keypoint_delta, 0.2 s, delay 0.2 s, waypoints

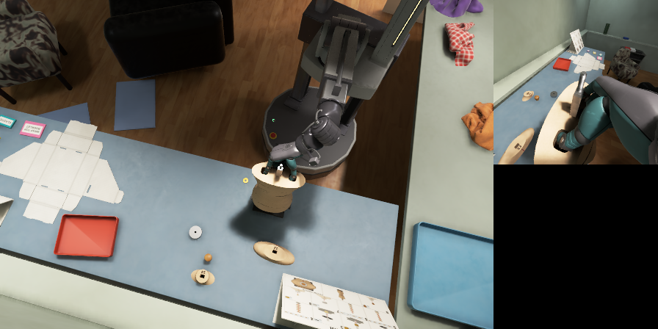R 106 1055 349, -10 88 -47, -97 2 25, 45, tips 17 1 123, 16 89 122, 7 33 70, -8 29 65, -17 31 56. Base. Camera 2178, 0 94 34, 100 0 0

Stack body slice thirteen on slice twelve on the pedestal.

R502494503505500499491500502t499496500i500507499m499503515r499502510l500500511 B500500500
